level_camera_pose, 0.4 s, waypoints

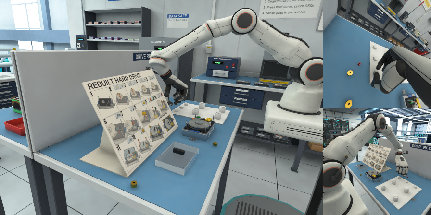R 84 335 1075, 2 100 -5, 79 2 61, 4, tips 24 48 154, 25 85 157, 9 61 106, -14 58 93, -31 55 85. Base. Camera 369, 1 31 95, 100 -4 0
R521584519502600495579502561004t500500500i500500500m500500500r500500500l500500500 B500500500

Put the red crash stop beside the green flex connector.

R510588533500600500561500579004i501500500m500500499
